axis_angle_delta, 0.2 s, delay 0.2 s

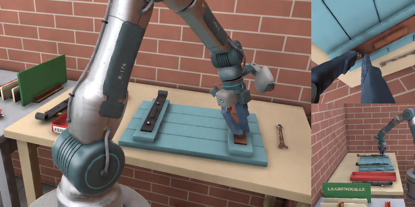R 417 -339 72, 2 -34 -94, 75 -62 23, 17. Base. Camera -460 -280 518, 88 23 -41, 27 -96 4

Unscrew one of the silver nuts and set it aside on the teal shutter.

position: -0.5 -0.2 -0.7; rotation: 0.01 -0.40 -0.92 38.3
base: 0.0 0.0 0.0
